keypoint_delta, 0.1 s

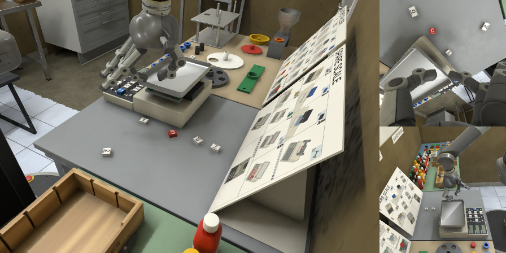R -75 331 598, -8 99 9, -93 -4 -36, 24, tips 0 -25 158, 30 123 158, 0 23 160, -30 117 163. Camera 470, 4 63 78, 100 -7 0

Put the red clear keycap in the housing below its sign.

R523510450506500501497500498t500500499i500502498m500500500r500504497
